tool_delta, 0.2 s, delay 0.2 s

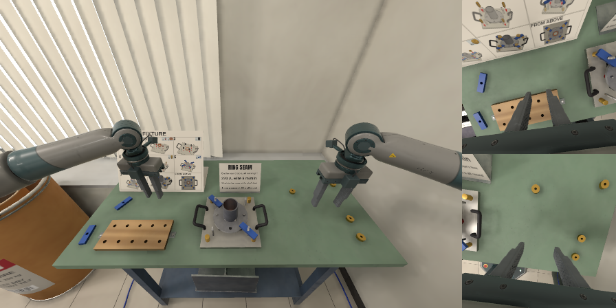R 338 459 345, 0 100 0, 100 0 0, 70. L -296 472 393, 1 100 0, 100 -1 -9, 35. Base. Head 0 35. Camera 753, 0 58 81, 100 0 0

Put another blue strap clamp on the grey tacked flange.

R500500500 L520379499501500529503 B500500500
